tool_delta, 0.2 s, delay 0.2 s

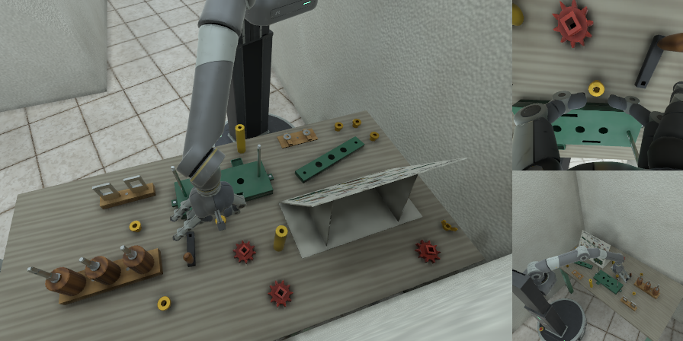R -114 723 325, 1 100 0, -95 1 -30, 34, tips 0 -30 158, 30 125 157, 0 27 160, -30 125 157. Base. Camera 781, 0 83 56, 100 0 0

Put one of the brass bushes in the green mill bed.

R499499524499500499501t500500500i500500501m500501500r500500501
